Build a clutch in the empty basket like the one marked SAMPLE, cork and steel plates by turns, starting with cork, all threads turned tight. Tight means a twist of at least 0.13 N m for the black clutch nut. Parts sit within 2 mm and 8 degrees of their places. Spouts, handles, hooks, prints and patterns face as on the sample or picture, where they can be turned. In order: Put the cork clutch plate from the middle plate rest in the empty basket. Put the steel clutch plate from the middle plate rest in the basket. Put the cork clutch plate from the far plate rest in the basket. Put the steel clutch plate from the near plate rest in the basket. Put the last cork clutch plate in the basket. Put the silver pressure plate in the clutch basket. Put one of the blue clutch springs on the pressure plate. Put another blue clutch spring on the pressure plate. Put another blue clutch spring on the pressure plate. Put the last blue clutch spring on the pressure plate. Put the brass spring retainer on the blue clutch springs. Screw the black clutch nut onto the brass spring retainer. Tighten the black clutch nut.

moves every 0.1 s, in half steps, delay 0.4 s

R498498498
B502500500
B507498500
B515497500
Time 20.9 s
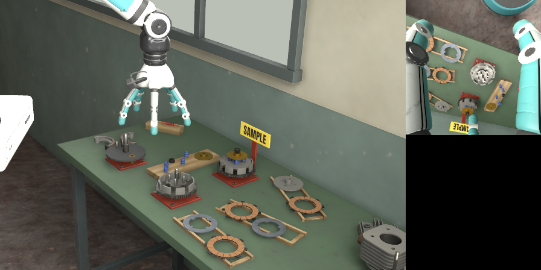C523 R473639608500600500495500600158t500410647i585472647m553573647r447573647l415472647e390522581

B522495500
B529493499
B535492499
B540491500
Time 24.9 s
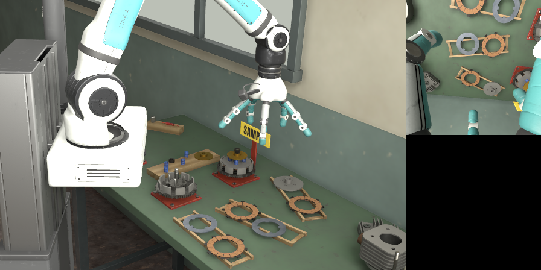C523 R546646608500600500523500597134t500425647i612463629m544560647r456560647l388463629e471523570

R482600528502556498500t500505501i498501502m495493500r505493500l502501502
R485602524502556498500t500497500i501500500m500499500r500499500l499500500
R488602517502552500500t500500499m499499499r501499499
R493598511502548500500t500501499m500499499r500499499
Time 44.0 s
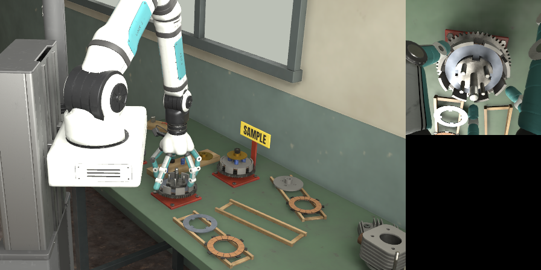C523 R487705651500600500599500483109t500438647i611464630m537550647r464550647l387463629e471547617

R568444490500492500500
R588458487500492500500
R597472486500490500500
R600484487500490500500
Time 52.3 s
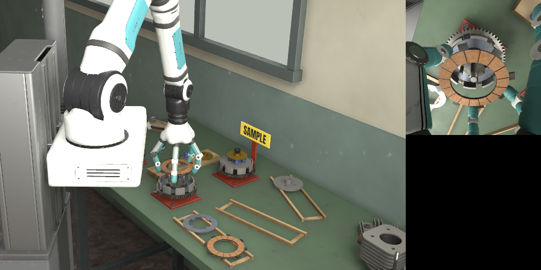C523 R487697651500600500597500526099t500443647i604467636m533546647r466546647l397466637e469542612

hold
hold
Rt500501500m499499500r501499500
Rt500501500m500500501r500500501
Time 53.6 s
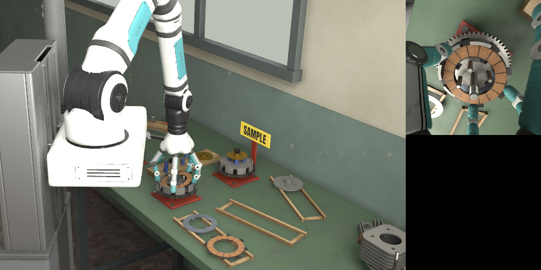C523 R487704651500600500597500526103t500441647i604467636m535548647r465547647l397466637e471547617

Ri503499497l496499496
Ri502499498
hold
Rl498499499
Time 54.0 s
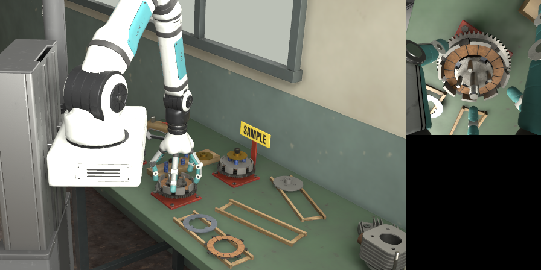C523 R487704651500600500597500526115t500435647i609465632m538553647r461553646l392465633e471547617

hold
hold
R498486498t500503500m498497500r502498500
R501472496t500502500m499498500r501499500
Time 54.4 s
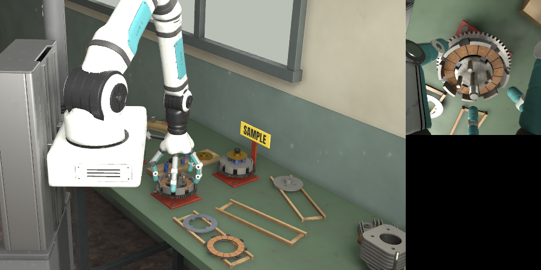C523 R487704651500600500597500526115t500435647i612464630m539553646r461553647l388464630e471547617

R503458488500498500500t500503500i497501503m498498500r502498500l501500501
R509452477500494500500t500501500i501500500l499500499
R520456450500490500500i501500500m498498500
R532468423500486500500t500501500i497501502m498497500r502498500l501500500
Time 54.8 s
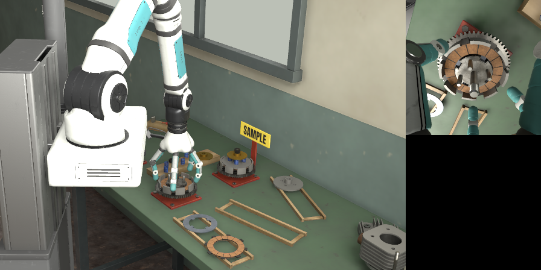C523 R487702651500600500597500526113t500436647i612463629m538552646r462552647l388464630e471546616

R538484408500484500500i500500499m500499500r501499500l498499498
R540496404498482500500t500502500i500500499m499498500r502497500l498499498
R540510406498482500500t500501500i502499498m501501500r500499500l496499496
R540520408500482498500l497499497
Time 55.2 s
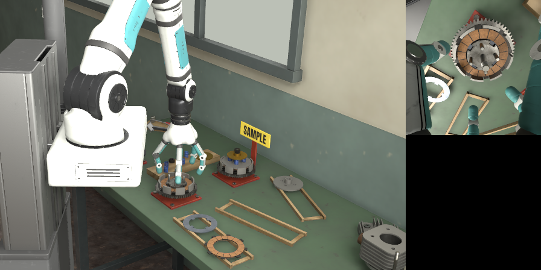C523 R490693643500600500595500532109t500437647i613463629m536550646r463551647l389464631e470538608

R535532416500484498500t500499500r499501500l497499497
R529540427498486500500l496499496
R521544448498488500500
R512542467500490498500l497499497
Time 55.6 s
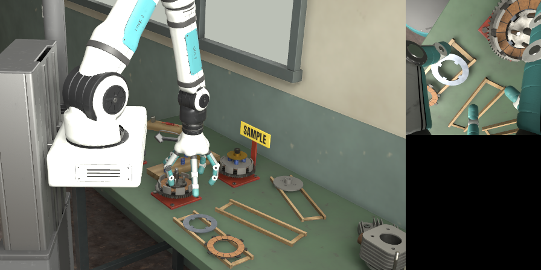C523 R499694623500600500590500544106t500439647i608465634m536549646r464549647l390464632e476535598

R506532483
R501518492500498500500
R498508498
R498502498
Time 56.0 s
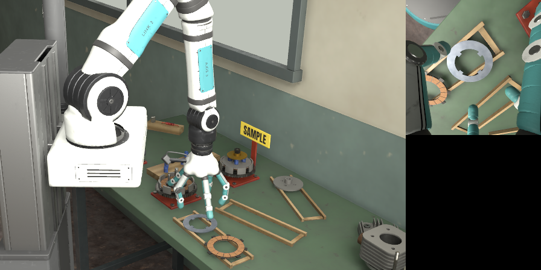C523 R505703609500600500585500553107t500438647i607465634m536550646r464550647l389464631e488540595

hold
hold
R498508498
R498522498
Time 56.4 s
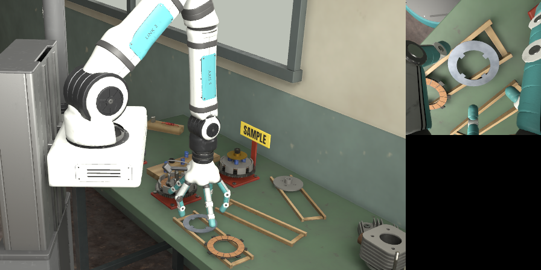C523 R506707608500600500584500555107t500438647i607465634m536550646r464550647l389464631e492544597

R500534498
R500542498
R498540498
R498530500
R498520498
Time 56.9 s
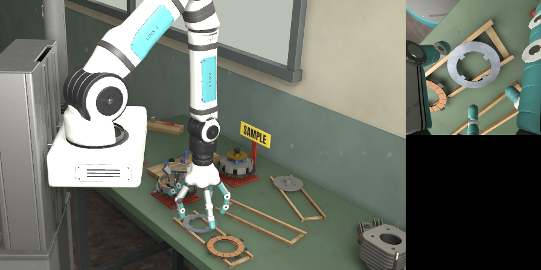C523 R506709608500600500584500554107t500438647i607465634m536550646r464550647l389464631e494546598

R498512498
hold
hold
hold
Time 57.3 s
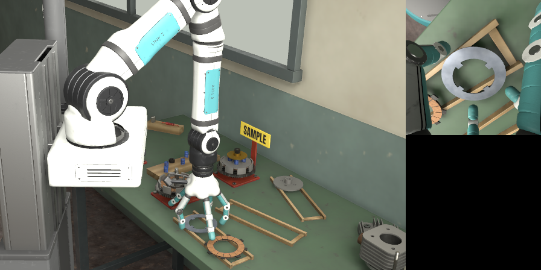C523 R506718608500600500584500554107t500438647i607465634m536550646r464550647l389464631e499554602

Rt500503500i505498495m498497500r502497500l499500499
Rt500505500m497496500r503496500
Rt500505500m497496500
Rt500505500m497496500r503496500l498499498
Rt500505500m497496500r503496500
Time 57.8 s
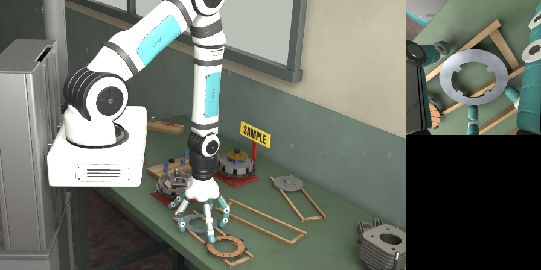C523 R506720608500600500584500554107t500438647i607465634m536550646r464550647l389464631e500555603

Rt500499500m499500500r503496500
Rt500503500i504499497m498498500r501498500
Rt500504500i501500499m498497500r502498500l501501501
Ri499501501l503501503
Ri497501503l504501503
Ri495502504l503501502
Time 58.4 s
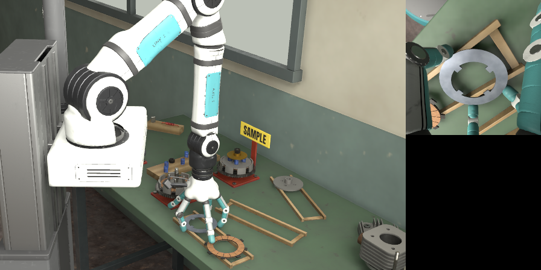C523 R506720608500600500584500554097t500443647i609464633m533546647r467545647l389464631e500555603

Rt500504499i497501502
Rl504501503
R498492498l505502504
R498478498
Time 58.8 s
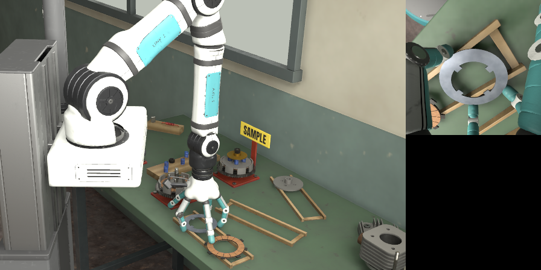C523 R506720608500600500584500554096t500443647i609465633m533545647r467545647l392465634e500555603

R496454503
R493428511
R485414526500502500500
R476414547500504500500
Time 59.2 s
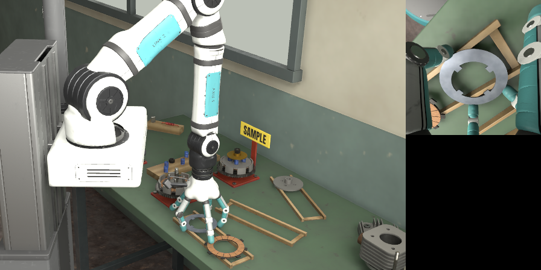C523 R506719608500600500584500555096t500444646i602467639m533545647r467545647l396466637e499555602

R469424569500504500500
R463440582500504500500
R458456589500504500500
R458470593500504500500
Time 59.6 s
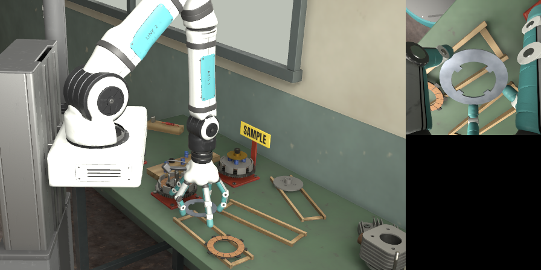C523 R504705611500600500584500554097t500444646i602467639m533546647r467545647l399467638e489543598

R458486591500504502500
R461502588502504502500
R467516572
R478530550
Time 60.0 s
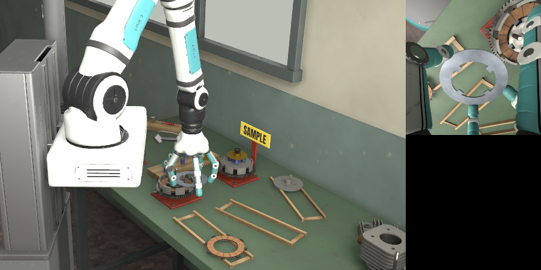C523 R497692629501600500586499551097t500444646i602467639m533546647r467545647l399467638e474534599

R489544525
R495552507
R498546500
R500530498
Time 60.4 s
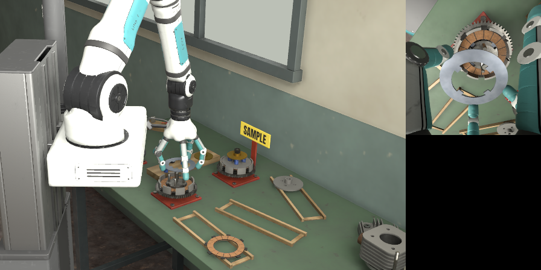C523 R488692648500600499587500549097t500444646i602467639m533546647r467545647l399467639e468538608

R501516496
R498504498500502500500r501497499l501500500
R498498498
hold
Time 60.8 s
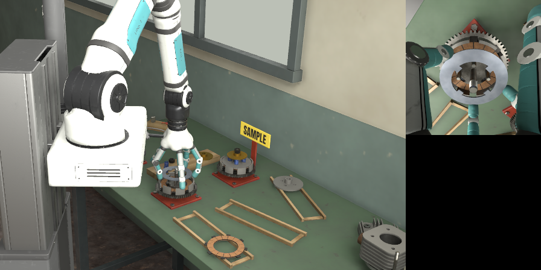C523 R487702651500600500587500549097t500444646i602467639m533546647r467545647l399467639e470545616

hold
Rt500502500i502499498m499498500r501499500
Rt500499500i501500500m500500501r500500501
Rm500501500r500501500
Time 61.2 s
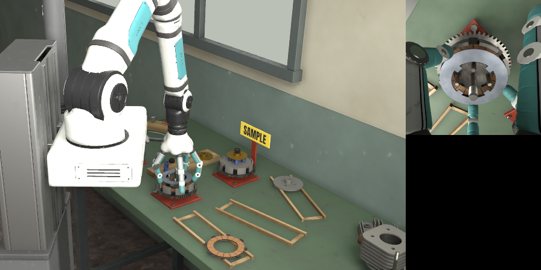C523 R487705651500600500588500548097t500444646i602467639m533546647r467545647l400468639e471547617

Rt500499500m501501500r500501500
Rt500499500r499501500
Rt500496500i505498496m503504500r497504500l494498496
Rt500495500i508497494r497505500l492497494
Ri508497493l491497494
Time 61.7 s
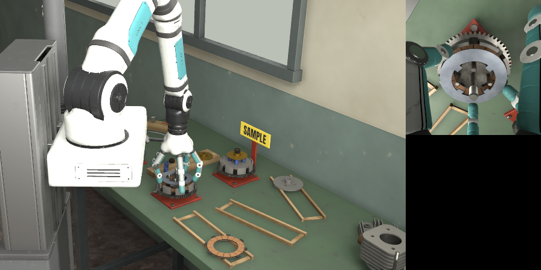C523 R487705651500600500588500548098t500443646i601467639m534546647r467545647l400467639e471547617

Ri506498494l493498494
hold
Rl497499497
Ri502499498
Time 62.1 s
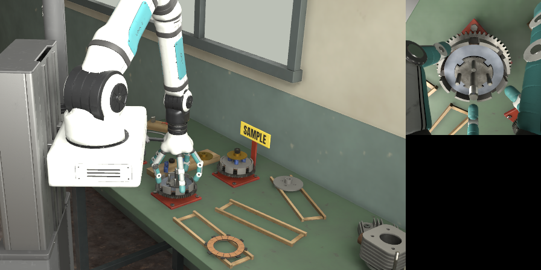C523 R487705651500600500588500548107t500438647i608465634m536549647r464549647l394465635e471547617

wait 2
R500486498t500498500m501502500r499502500
R501472496
R506464485
R514466468500498500500
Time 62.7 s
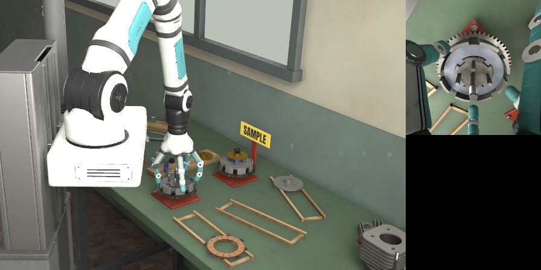C523 R487705651500600500588500548109t500437647i607465634m537550647r464551647l388464629e471547617

R530476441500496500500
R541486416500496500500
R547492403500496500500
R549496399500494500500
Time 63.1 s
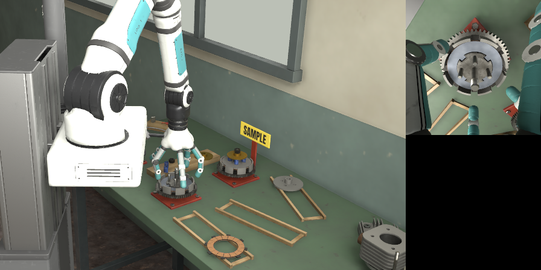C523 R487700650500600500588500548112t500436647i607465634m537551647r463552647l388464629e470543614

R549498401500494498500
R547502399498494498500
R547504399498494500500
R549506401500494500500
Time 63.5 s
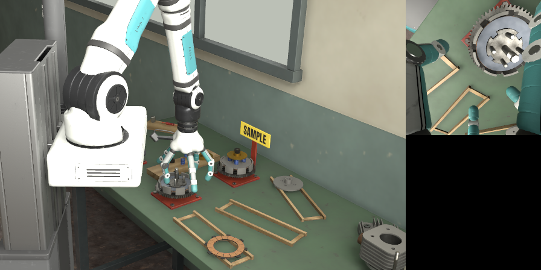C523 R496696634500600500586500551112t500436647i607465634m537552647r463552647l388463629e475538604

R549510401500494498500
R549514401498494498500
R546516405
R543520413498496500500
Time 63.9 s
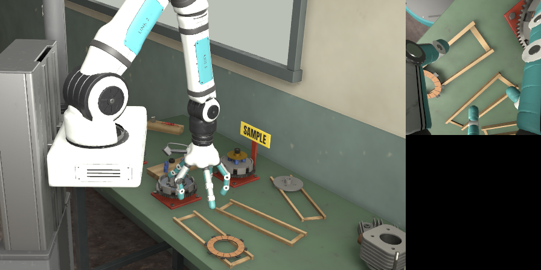C523 R506697612500600500584500555112t500436647i607465634m537552647r463552647l388463629e485536593

R535524428
R527526447500498498500
R514522468500498498500
R506516483498498500500
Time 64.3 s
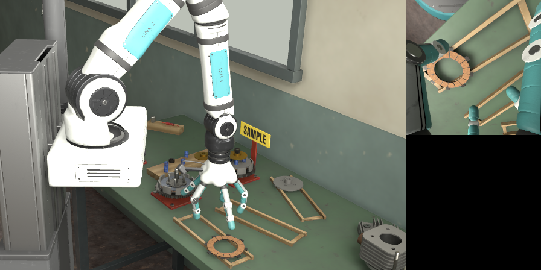C523 R517700591500600500581500558112t500436647i607465634m537552647r463552647l388463629e495538580

R501508494
R498502498
hold
hold
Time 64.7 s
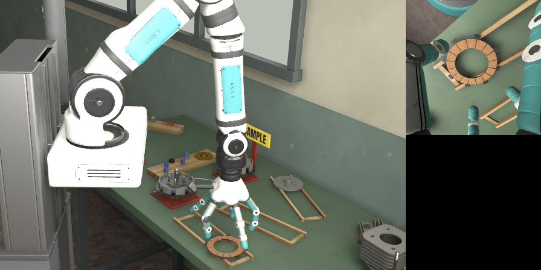C523 R523705579500600501580500560112t500436647i607465634m537552647r463552647l388463629e503543573

R498500500500496500500
R498500500500490500500
R498502500500480500500
R498504500500472500500
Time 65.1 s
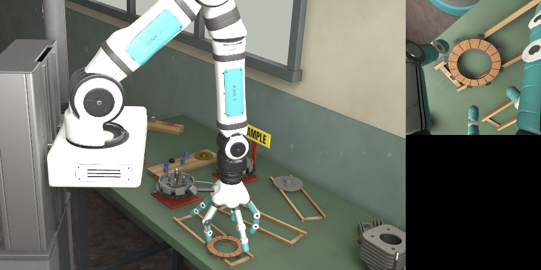C523 R523707578500600500580500560112t500436647i607465634m537552647r463552647l388463629e504544573

R498506498502466500500
R498506498502464498500
R498506498500464498500
R496504499500462500500
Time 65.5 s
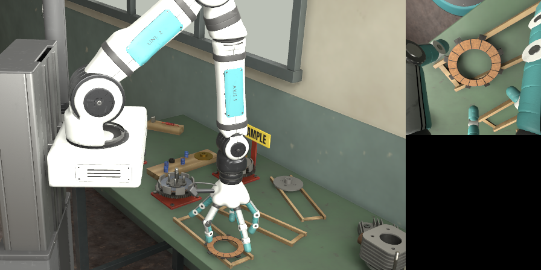C523 R523707579500600499575500567112t500436647i607465634m537552647r463552647l388463629e504544573

R498504500500462500500
R498504498500464500500
R498504498500464500500
R498506498500464500500
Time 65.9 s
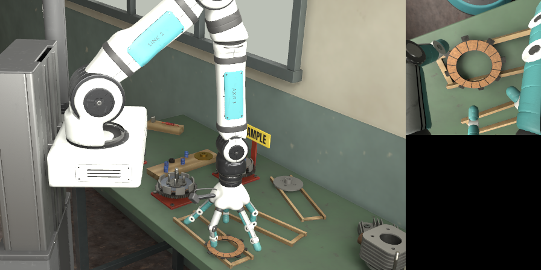C523 R523709579500600500554500584112t500436647i607465634m537552647r463552647l388463629e505546574

R498506500500464500500
R498504500500464500500
R498504498500464500500
R498506498500466500500
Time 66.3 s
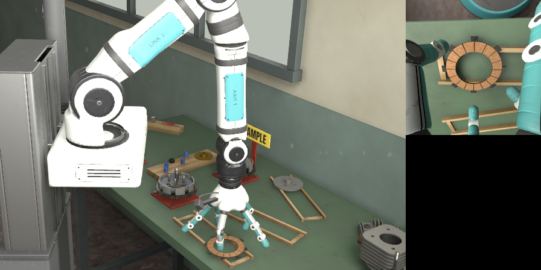C523 R523710579500600500528500596112t500436647i607465634m537552647r463552647l388463629e506547574

R498506498500470500500
R498504498502472500500
R498506498502478500500
R498510498500484500500
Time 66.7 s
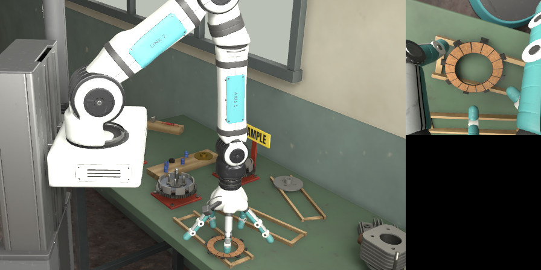C523 R523711579500600500500500600112t500436647i607465634m537552647r463552647l388463629e507548574

R498522498500490500500
R498530500
R498526500
R498514498
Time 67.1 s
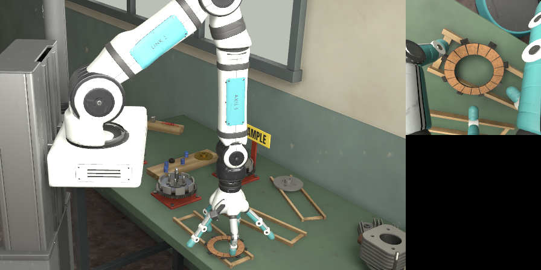C523 R523713579500600500480500598112t500436647i607465634m537552647r463552647l388463629e509549575

R498506498
hold
hold
hold
